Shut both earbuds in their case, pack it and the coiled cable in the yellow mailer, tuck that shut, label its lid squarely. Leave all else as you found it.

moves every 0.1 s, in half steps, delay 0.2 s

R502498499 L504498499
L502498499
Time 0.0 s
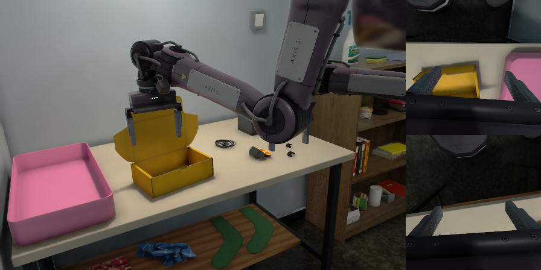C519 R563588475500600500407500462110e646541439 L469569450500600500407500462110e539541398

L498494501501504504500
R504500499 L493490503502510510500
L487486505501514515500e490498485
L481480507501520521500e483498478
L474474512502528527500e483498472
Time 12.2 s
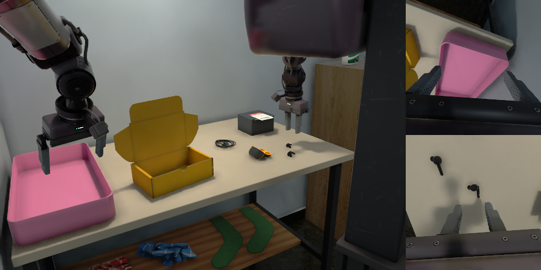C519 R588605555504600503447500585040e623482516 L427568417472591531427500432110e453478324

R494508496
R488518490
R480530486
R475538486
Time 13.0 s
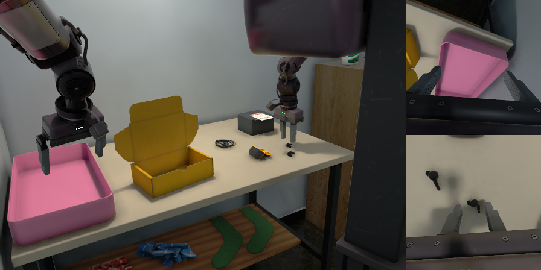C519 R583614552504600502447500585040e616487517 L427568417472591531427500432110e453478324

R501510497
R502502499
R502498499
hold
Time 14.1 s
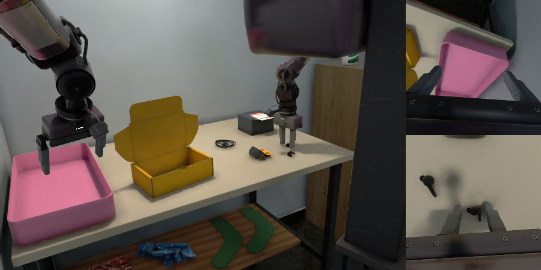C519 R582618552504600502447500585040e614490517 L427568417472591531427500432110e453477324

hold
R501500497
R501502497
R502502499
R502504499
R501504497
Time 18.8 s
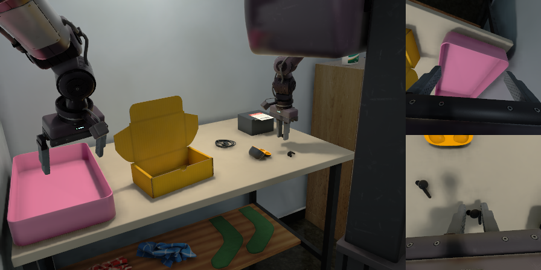C519 R576611557501600509453493588026e616487517 L427568417472591531427500432110e453478324

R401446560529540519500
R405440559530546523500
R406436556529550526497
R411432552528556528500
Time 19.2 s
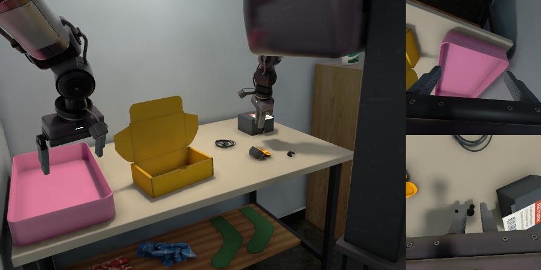C519 R554600571494595531482468593023e610487519 L427568417472591531427500432110e453477324

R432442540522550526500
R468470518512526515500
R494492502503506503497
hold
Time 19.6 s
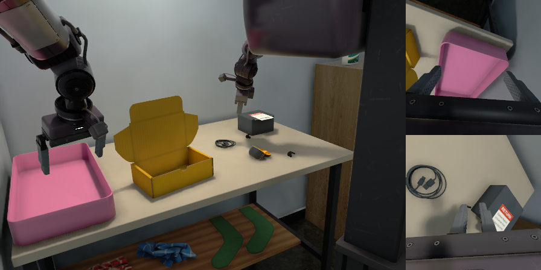C519 R537587581493586550524453585020e603488520 L426568417472591531427500432110e453477324

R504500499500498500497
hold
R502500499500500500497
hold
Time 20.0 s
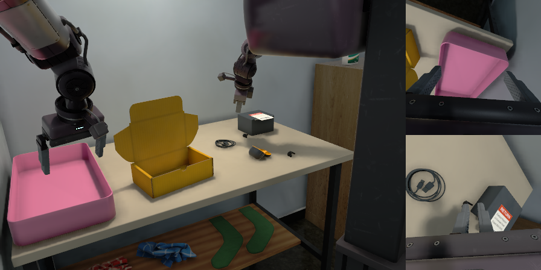C519 R537587581493586551524452584014e603489520 L427568417472591531427500432110e453477324

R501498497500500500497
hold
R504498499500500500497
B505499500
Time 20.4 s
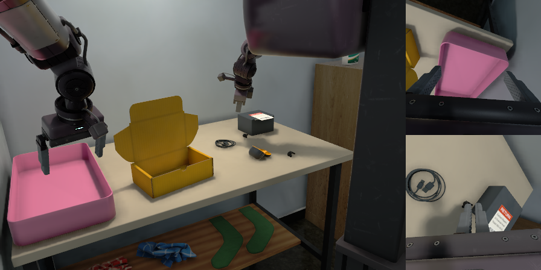C519 R537588581493586551524452585006e603489519 L427568417472591531427500432110e453477324

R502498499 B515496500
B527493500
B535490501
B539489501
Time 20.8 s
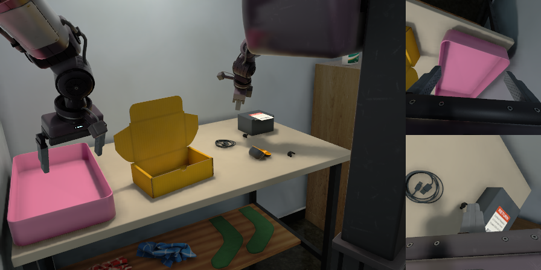C519 R536586584493586551524452584000e601489522 L425568419472591531427500432110e452478327

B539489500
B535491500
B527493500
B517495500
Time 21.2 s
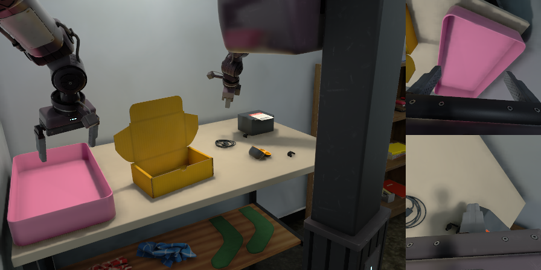C519 R526588602493586550524453585000e593489537 L416569437472591531427500432110e444478342

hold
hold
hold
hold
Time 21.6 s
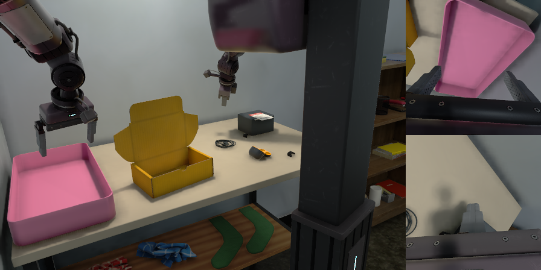C519 R524588607493586550524452585000e590488545 L414568442472591531427500432110e440476350

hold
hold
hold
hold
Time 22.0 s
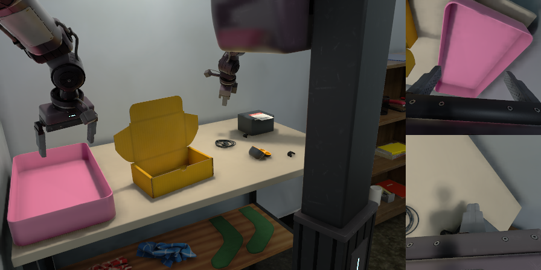C519 R524587606493586551524452585000e590489544 L414568441472591531427500432110e441477349

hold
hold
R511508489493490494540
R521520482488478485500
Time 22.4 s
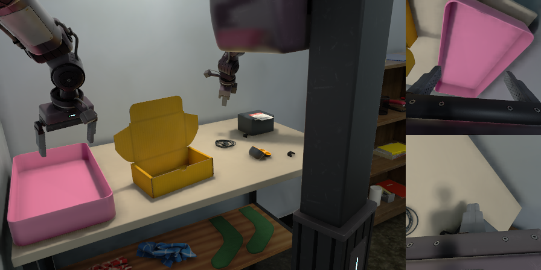C519 R524587606493586551524452585000e590489545 L414568442472591531427500432110e440477349

R531532469479466478500
R542540459473454474500
R551544453469446473500
R555546452465444475500
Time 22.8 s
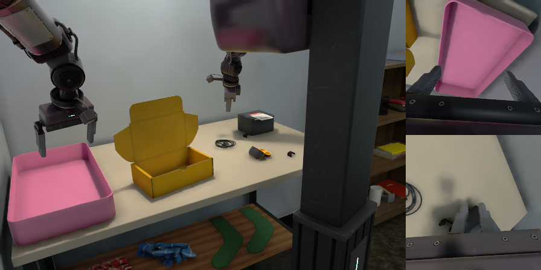C519 R529593601495592538500462592025e589488545 L414568442472591531427500432110e440477349

R550544451464444479500
R545540455468446484500
R534530466475458490500
R521518477483474496500
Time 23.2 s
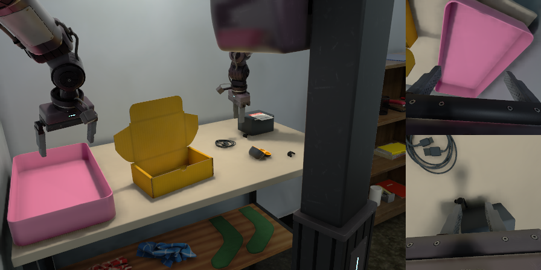C519 R540603591501599513456489589040e587489545 L414568442472591531427500432110e440477349

R513508489492488496500
R506502493497496499500
hold
hold
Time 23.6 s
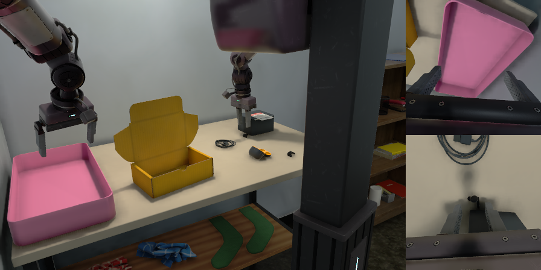C519 R544607587504600503441500580040e583490545 L414568442472591531427500432110e440477349

R502510499
R502524499
R501534497
R499538498e459522494
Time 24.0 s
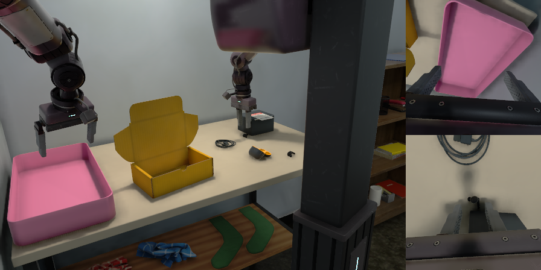C519 R544609587503600502441500581040e583491544 L414568442472591531427500432110e440477349

R501538497
R500532500
R503526497
R501518497
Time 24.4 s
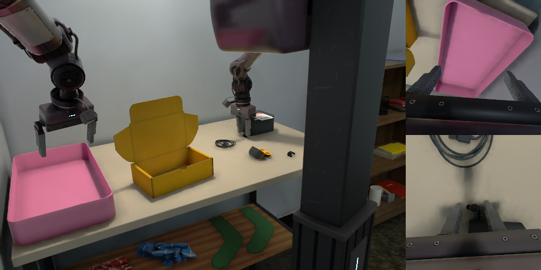C519 R544617587503600502441500581040e577495543 L414568442472591531427500432110e440477349

R502508499
hold
hold
R501500497500500500497
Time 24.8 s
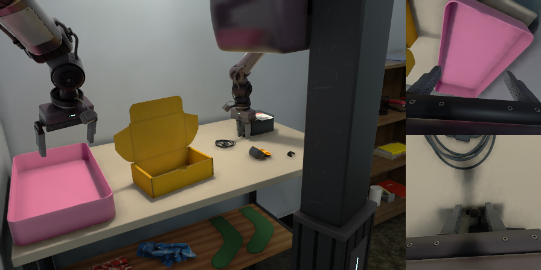C519 R544621587503600503441500581040e573499541 L414568442472591531427500432110e440477349

hold
hold
hold
R501498497500500500497
hold
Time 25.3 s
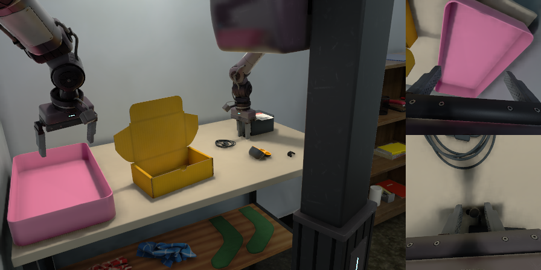C519 R544621587503600502441500581037e573499541 L414568442472591531427500432110e440477349

R504498499500500500497
hold
R504500499500500500497
hold
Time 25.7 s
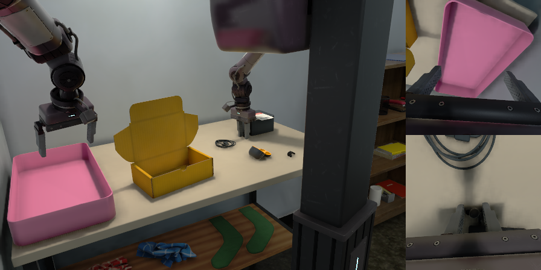C519 R543621587504600502441500581031e573499541 L414568442472591531427500432110e440477349

R501498497502500499497
hold
R501500497500500500497
hold
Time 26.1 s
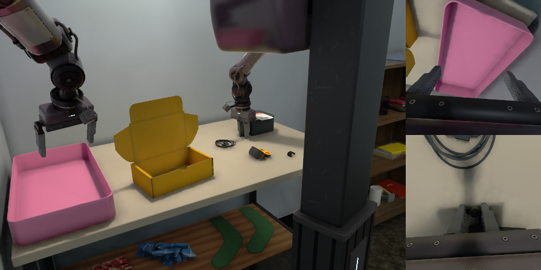C519 R544621587504600503441500581026e573499541 L414568442472591531427500432110e440477349

hold
hold
R498482494
R494464489 L502498499
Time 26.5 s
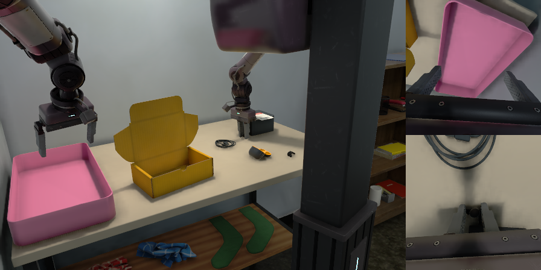C519 R544621587504600503441500581026e573499541 L414568442472591531427500432110e440477349

R493446488500504500500
R493434481499514498500
R498416477502540493500
R506406470502568489500
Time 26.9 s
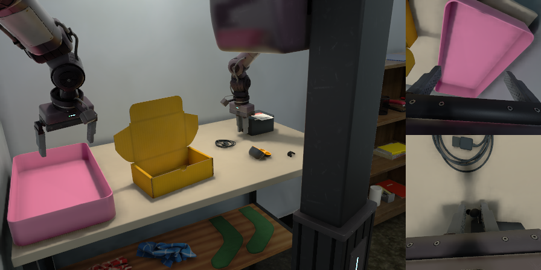C519 R542612585504600503443500582026e578494544 L414568442472591531427500432110e440477349

R512416457505586485500
R517436447508594482500
R517460449513602478500
R515478454517608477500
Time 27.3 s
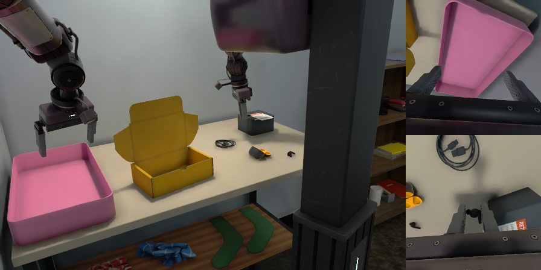C519 R543594577514599501492500600026e587485546 L414568442472591531427500432110e440477349

R514486456521606477500
R516488456525604476500e464504501
R513490450529602474500e454490502
R515490449533600475500e445480506
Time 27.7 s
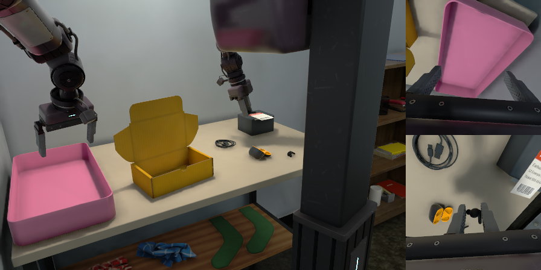C519 R546589567530595497565482574026e585487546 L413568442472591531427500432110e440478349

R515494449539598473500e441472503
R516494451543598471500e436478500
R515496454548598469500e436486494
R514500458552596468500e434494488
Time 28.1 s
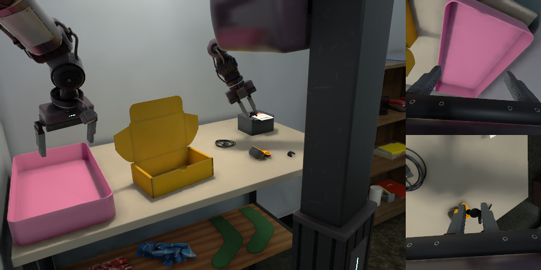C519 R549588557546589493589455503026e575482547 L414568442472591531427500432110e440477349

R516510456553590470500e432502485
R514520452549582471500e444518480
R514546456544568475500e438540472
R512572468539554479500e439562461
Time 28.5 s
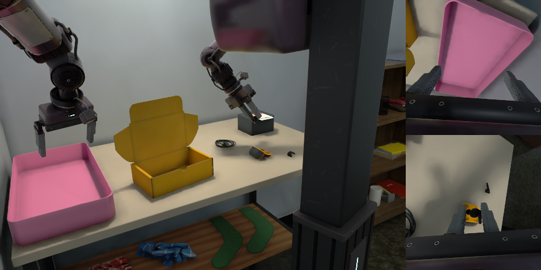C519 R551589547559580489553451431026e562480545 L413568442472591531427500432110e440477349

R508568480530538484500
R504548488520524490500
R505526496511512494500
hold
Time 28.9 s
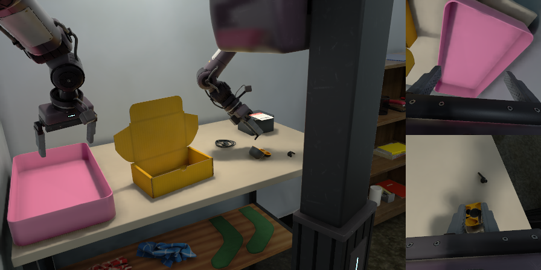C519 R553602541566574486516467407026e551492538 L413568442472591531427500432110e440478349

R504500499
hold
hold
hold
hold
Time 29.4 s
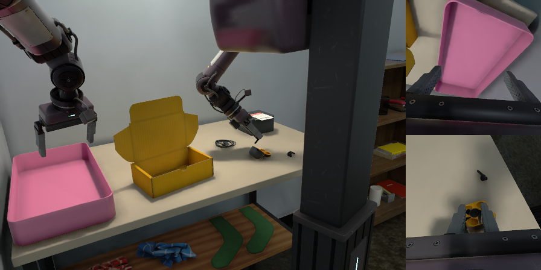C519 R553604540567573486512470405026e549496535 L413568442472591531427500432110e440477349

R505498502
hold
hold
hold
R508510499501500502500
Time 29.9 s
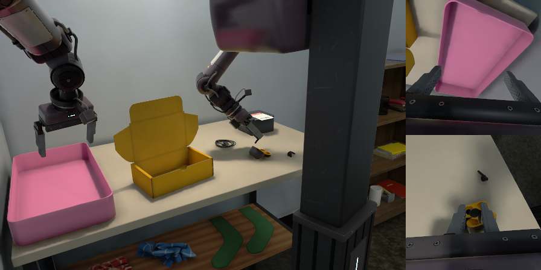C519 R553604541567573486512470405026e549495535 L413568442472591531427500432110e440477349

R515518499501502502500
R514518497
R507516497
R499512496499500503500
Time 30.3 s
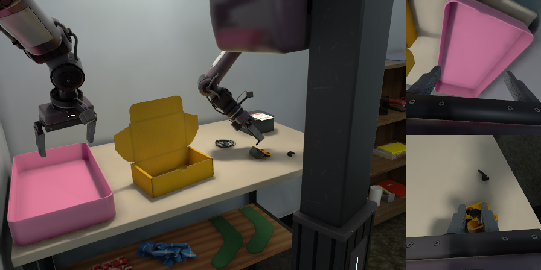C519 R555607541567573485512470405026e550497535 L413568442472591531427500432110e440477349

R494508496
R498506494
R502502493
R502500495
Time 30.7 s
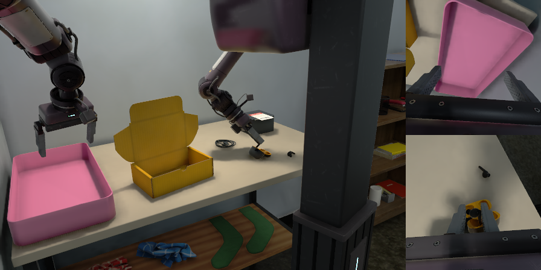C519 R554609540566574485512470405026e549499534 L413568442472591531427500432110e440477349

R500500496
R500502496
R499504496
R497504497499502498500
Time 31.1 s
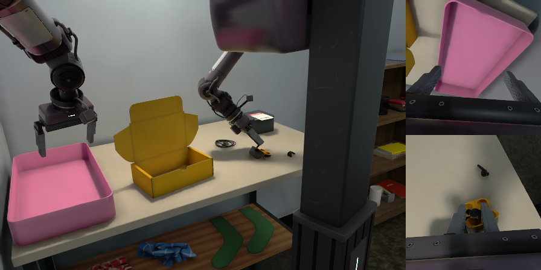C519 R554610539566574485512470405026e549499533 L413568442472591531427500432110e440477349

R497506497497504497500
R497506497495504498500
R499506496
R497506497498502501500
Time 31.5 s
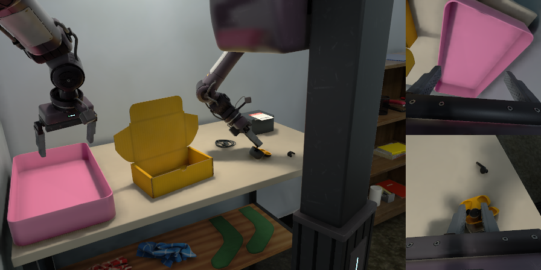C519 R552611538567572482510468406026e546502531 L413568442472591531427500432110e440478349

R499504496
R500502496
hold
hold
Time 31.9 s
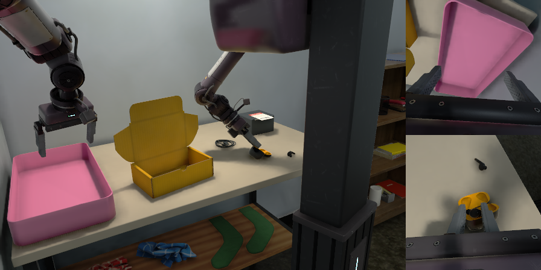C519 R551613538566572480508467406026e544504527 L413568442472591531427500432110e440478349

hold
R502498499500500500504
hold
hold
hold
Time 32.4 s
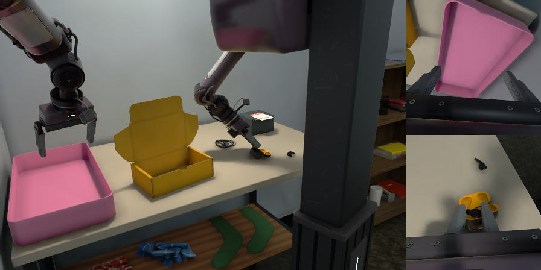C519 R551613538567572480508466406026e544505527 L413568442472591531427500432110e440478349

R507494502
R508486504
R507478506
R507472506
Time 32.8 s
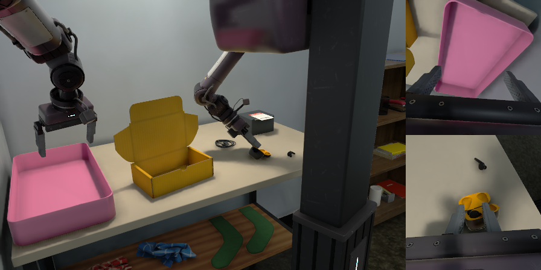C519 R551612538567572480508467406030e544504527 L413568442472591531427500432110e440478349

R505464507500500500511
R502454506
R500454506
R502464506
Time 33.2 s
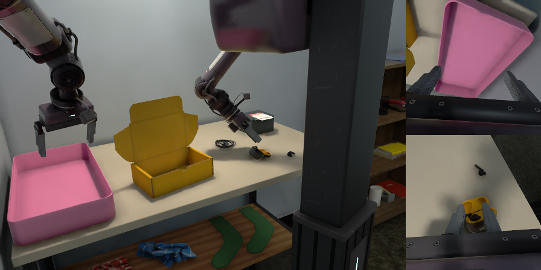C519 R552606540567572480508467406030e547499532 L413568442472591531427500432110e440478349

R503478503
R502490499
hold
hold
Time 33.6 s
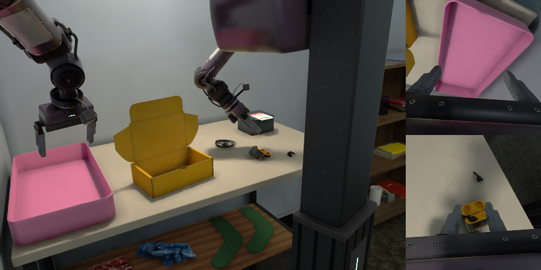C519 R551599541567572480508467406041e549493537 L413568442472591531427500432110e440477349

hold
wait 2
R508490499491488503497e495486504
R514478497479470506500
R527470492465448509500
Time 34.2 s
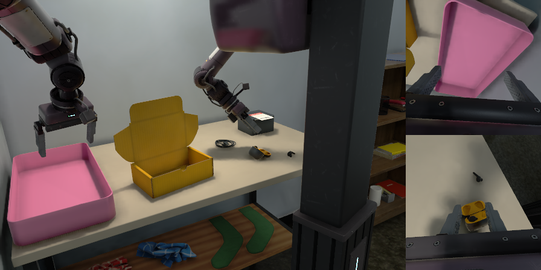C519 R551598541567572480508467406041e549492537 L413568442472591531427500432110e440477349

R542470487450430510500
R542480487441418509500
R536494489437412509500
R534502489436410505500e487482499
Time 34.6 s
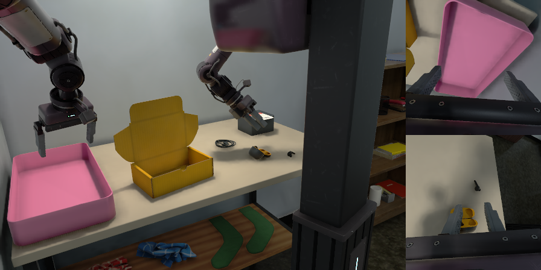C519 R556593539568572487543446428038e552484541 L413568442472591531427500432110e440477349

R534504489436410500500e483484496
R538506488435410497500e485490495
R542508487434410495500e497504499
R540508487434412490500e506514500
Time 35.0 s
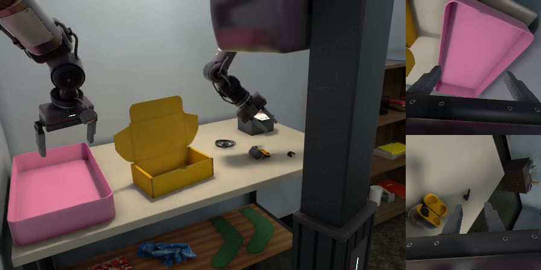C519 R564593537570571500571430501038e551480541 L414568442472591531427500432110e440478349

R538510488433412487500e508520499
R534510489432412485500e506522498
R533514490435414481500e505526496
R536528489441422479500e503540490
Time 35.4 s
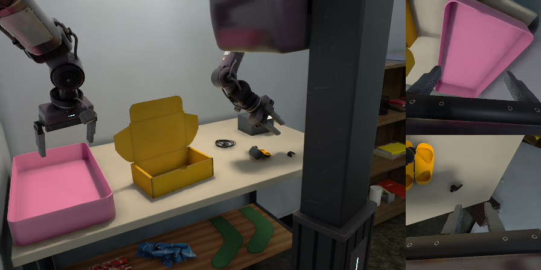C519 R572595534571569512539447575038e552482541 L414568442472591531427500432110e440478349

R537542486448432481500e504546488
R527540492462448484500e503544486
R514532497475466490500e500534487
R506518498487484494500
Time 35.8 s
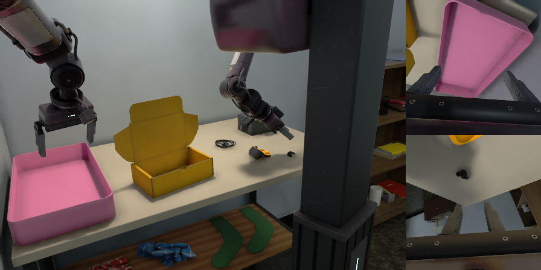C519 R579601531570567524480487597038e553490540 L413568442472591531427500432110e440478349

hold
hold
hold
R503512501499502503497
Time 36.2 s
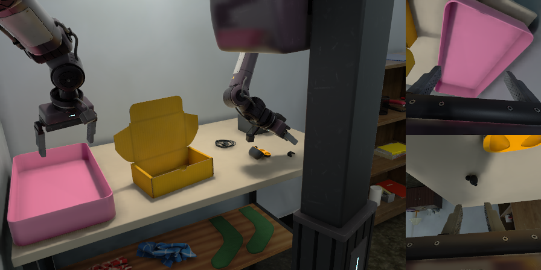C519 R581605531570566527464500593038e553494538 L413568442472591531427500432110e440478349

R503526501499506503500e511520496
R504534500500508500500e518534491
R504538500500506500500e512534487
R503538501501504502500
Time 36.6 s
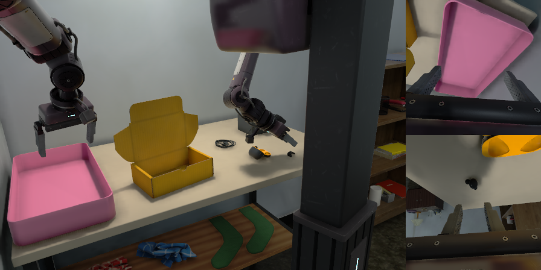C519 R581608531570567525466500594038e554496537 L413568442472591531427500432110e440478349

R500536500e503528486
R502528499e508526488
R504520499e507520491
hold
